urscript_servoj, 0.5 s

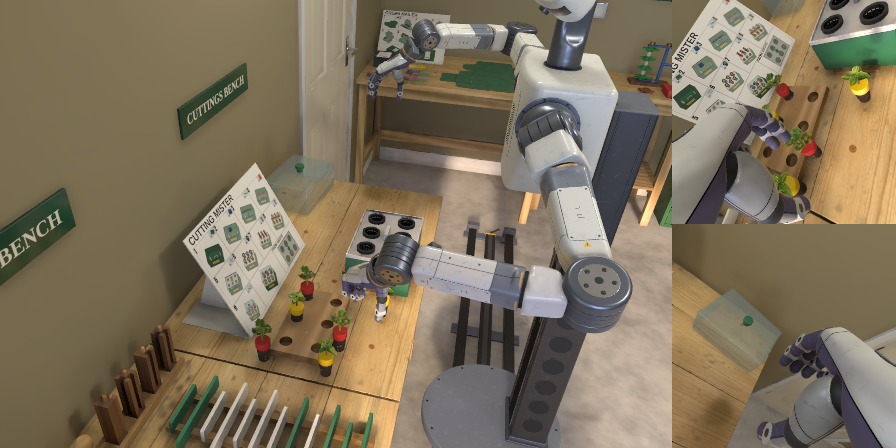R joints 101 85 -96 119 -108 64 -141, 498 -384 1181, 0 0 -100, 100 0 0, 65, tips 15 7 125, 21 87 125, 4 87 125, -12 88 122, -27 88 109. L joints -39 64 30 114 92 -59 -43, 372 414 1004, -1 -1 -100, -71 71 0, 62, tips 15 -8 124, 24 -86 125, 6 -86 125, -10 -40 66, -22 -39 60. Torso joints 841. Base. Camera 227 1280 1771, 21 -81 -54, -96 -26 2
servoj([1.7676, 1.4783, -1.6675, 2.0754, -1.8929, 1.1230, -2.4683]) # right
rq_move(82) # right
set_thumb([0.015, 0.007, 0.125]) # right
set_index([0.021, 0.087, 0.125]) # right
set_middle([0.004, 0.087, 0.125]) # right
set_ring([-0.012, 0.088, 0.122]) # right
set_little([-0.027, 0.088, 0.109]) # right
servoj([-0.6874, 1.1138, 0.5212, 1.9877, 1.5994, -1.0248, -0.7536]) # left
rq_move(89) # left
set_thumb([0.015, -0.008, 0.124]) # left
set_index([0.024, -0.086, 0.125]) # left
set_middle([0.006, -0.086, 0.125]) # left
set_ring([-0.010, -0.040, 0.066]) # left
set_little([-0.022, -0.039, 0.060]) # left
set_torso([0.841])
set_base([0.000, 0.000, 0.0000])

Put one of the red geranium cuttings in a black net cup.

servoj([1.7676, 1.4791, -1.6676, 2.0785, -1.8945, 1.1231, -2.4661]) # right
set_middle([0.004, 0.088, 0.125]) # right
set_little([-0.028, 0.090, 0.109]) # right
servoj([-0.0919, 1.1822, -0.1050, 1.8881, 1.5631, -0.9623, -0.5636]) # left
rq_move(72) # left
set_thumb([0.015, -0.005, 0.124]) # left
set_index([0.024, -0.089, 0.125]) # left
set_middle([0.006, -0.089, 0.125]) # left
set_little([-0.021, -0.039, 0.060]) # left
set_base([0.000, 0.000, 0.0002])
